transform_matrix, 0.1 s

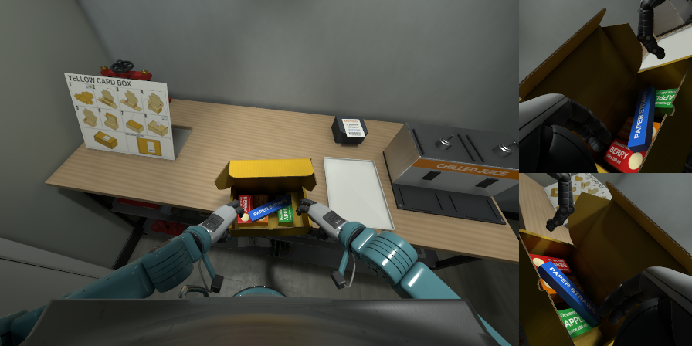R 328 -137 877, 24 15 -96, 82 49 28, 52, tips 15 13 124, 21 80 126, 4 81 125. L 322 74 878, 25 -14 -96, -85 45 -28, 51, tips 15 -14 124, 21 -80 125, 4 -80 125. Base. Head 0 54. Camera 122 0 1407, 58 0 -81, 0 -100 0
right matrix: -0.514 0.824 0.239 0.328 0.858 0.492 0.149 -0.137 0.005 0.281 -0.960 0.877; gripper: 0.052; thumb: 0.015 0.013 0.124; index: 0.021 0.080 0.126; middle: 0.004 0.081 0.125
left matrix: -0.467 -0.849 0.248 0.322 -0.884 0.447 -0.137 0.074 0.006 -0.283 -0.959 0.878; gripper: 0.051; thumb: 0.015 -0.014 0.124; index: 0.021 -0.080 0.125; middle: 0.004 -0.080 0.125
base: 0.000 0.000 0.000
head: 0.000 0.950

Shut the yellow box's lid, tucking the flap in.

right matrix: -0.492 0.832 0.256 0.332 0.871 0.470 0.146 -0.105 0.001 0.294 -0.956 0.839; gripper: 0.053; thumb: 0.016 0.013 0.124; middle: 0.004 0.080 0.126
left matrix: -0.446 -0.855 0.264 0.328 -0.895 0.427 -0.128 0.041 -0.003 -0.293 -0.956 0.839; gripper: 0.052; thumb: 0.015 -0.013 0.124
